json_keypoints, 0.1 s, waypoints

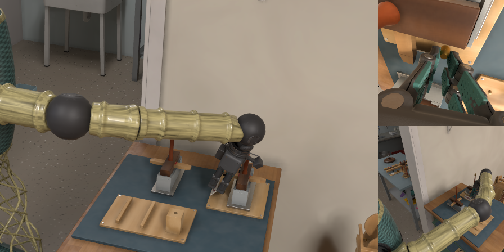R 870 172 70, -34 14 -93, 8 -98 -18, 15. Camera 1368 -1217 959, -36 82 -43, 89 44 8
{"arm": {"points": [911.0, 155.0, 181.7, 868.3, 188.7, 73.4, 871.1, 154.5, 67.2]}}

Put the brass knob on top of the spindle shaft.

{"arm": {"points": [910.0, 149.3, 206.3, 867.6, 175.0, 96.6, 869.2, 155.3, 93.2]}}
